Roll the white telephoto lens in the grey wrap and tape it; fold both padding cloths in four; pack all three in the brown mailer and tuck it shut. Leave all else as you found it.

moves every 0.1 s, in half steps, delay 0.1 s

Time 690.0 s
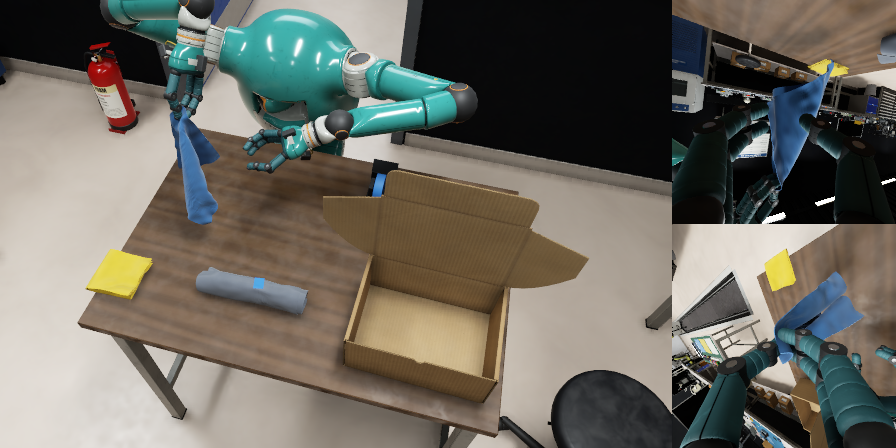C554 R412703476476582447548557567000t500495645i512501645m488505649e369684546 L446744482407536488517511402033t500526646i512476646m488475646e573722507

R498500490500520500500 L479478501509492500500
R500498491499518502500 L481478502507492499500
R499500493499516502500 L481482502507494499500
R499500493500512500500 L484486501504496500500
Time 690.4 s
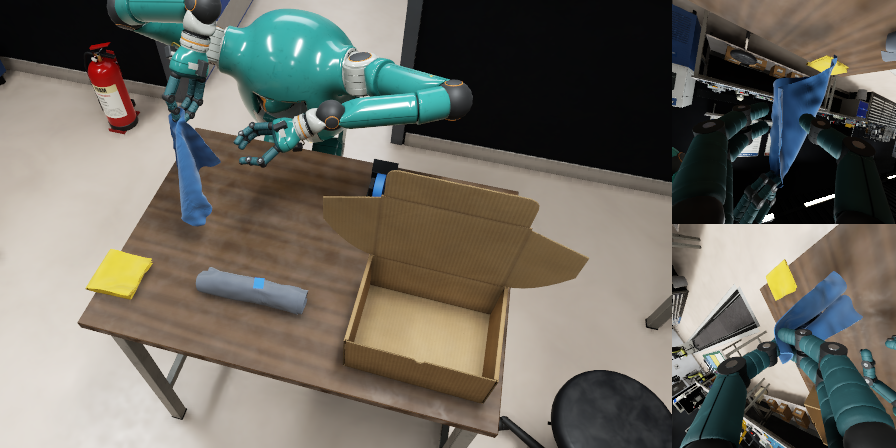C554 R412703474468581451556557560000t500495645i512501645m488505648e374683544 L441739483408537485523516404033t500526646i512476646m488475646e569718505

R498500495500510500500 L488488501504496500500
R499500497500508500500 L493490501
R499500497500506500500 L495492502502498501500
hold
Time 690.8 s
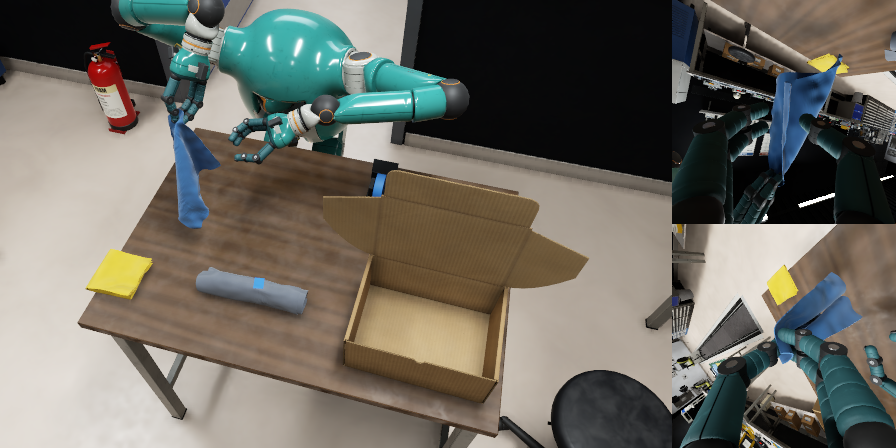C554 R412703473465582454560557556000t500495645i512501645m488505648e377683542 L439737483409537484525519405033t500526646i512476646m488475646e567716503

hold
hold
hold
L494504499
L487506498t500499500
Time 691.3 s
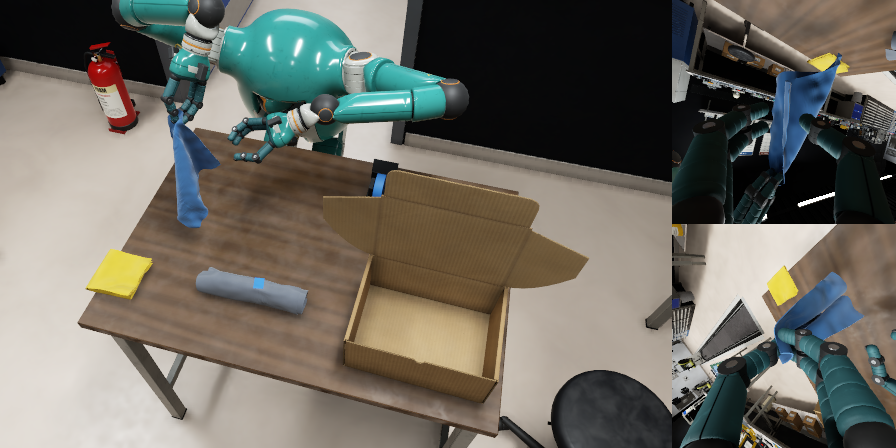C554 R411703473465582454561557555000t500495645i512501645m488505648e377683542 L439737483409537483525519405033t500526646i512476646m488475646e566716503

L480510494m500501500
L477512493503500499500m500499500
L470516493t500496499i500503500m500502500
L465520493502500501500t500499500i500501500
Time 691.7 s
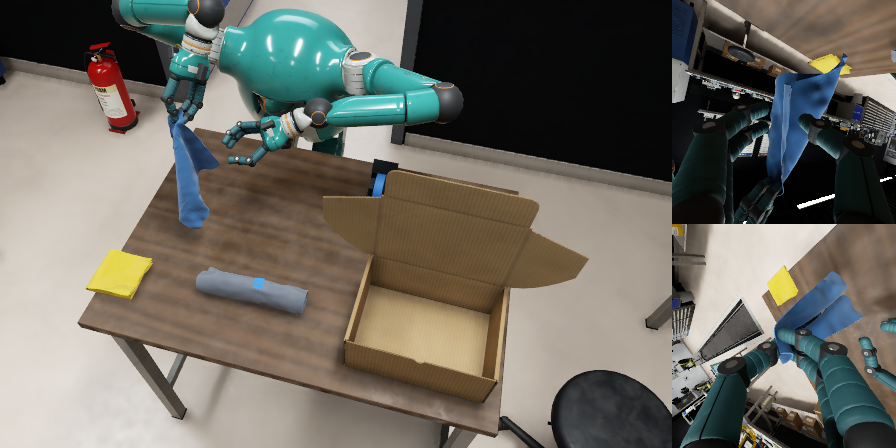C554 R411703473465582454561557555000t500495645i512501645m488505648e377683542 L435739482409537484525520405032t500525645i512476646m488475646e563716500

L462520492502500501500t500496499i500502499m500503499
L462520492502500501500t500501500i500501500m500501500e463502476
L468516492502500501500e467504481
L473514495i500500501
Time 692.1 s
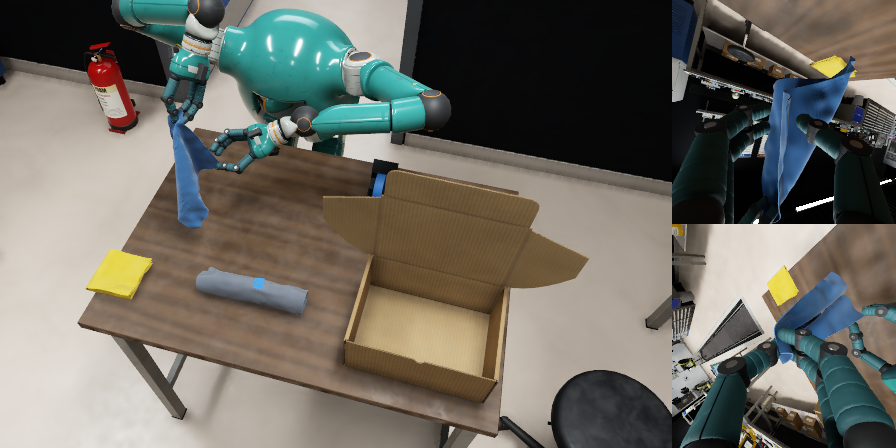C554 R411703473465582454561557555000t500495645i512501645m488505648e377683542 L426743480409537485525522406028t500523645i512478646m488477646e555717495

L480512494
L487506495
L494504499
hold
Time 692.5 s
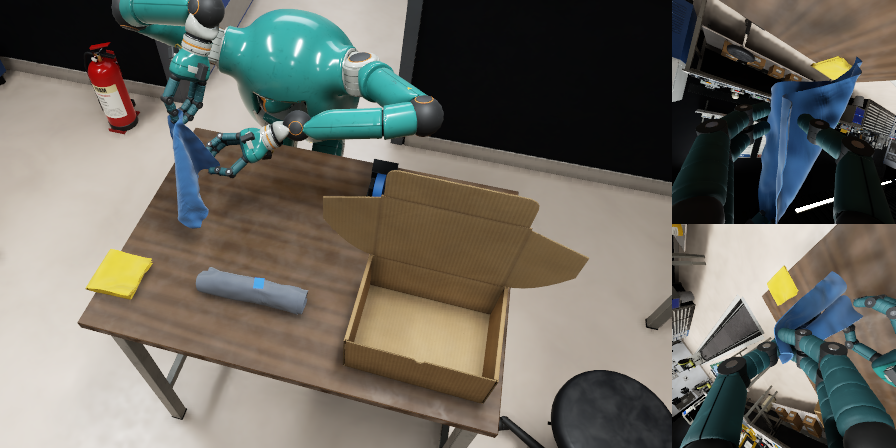C554 R411703473465582454561557555000t500495645i512501645m488505648e377683542 L422746479409537485525522406029t500524645i512477647m488477646e550719492

hold
Lt500497501i500505500m500503501
Lt500496501i500506500m500504501
Lt500496500m500505500
Lt500494500i500506500m500506500
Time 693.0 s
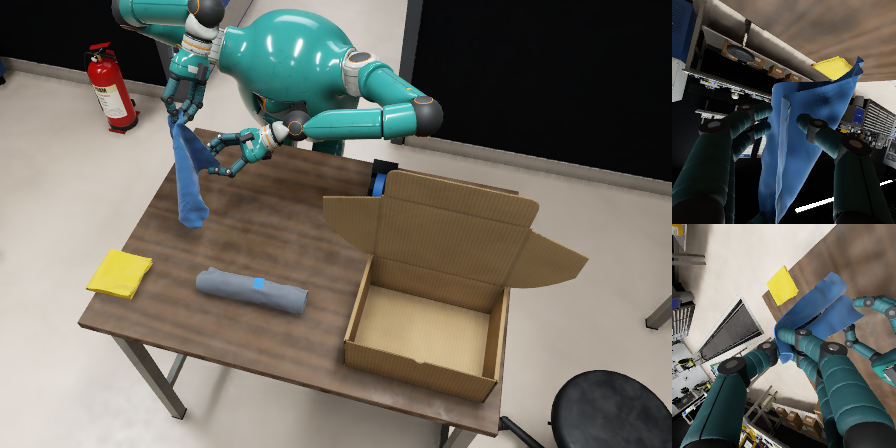C554 R411703473465582454561557555000t500495645i512501645m488505648e377683542 L422746479409537485525522406025t500522646i512481647m488479647e550719491

Lt500494500i500506500m500506500
Li500506500m500506500
Lt500495500i500506500m500506500
Lt500494500i500506500m500506500
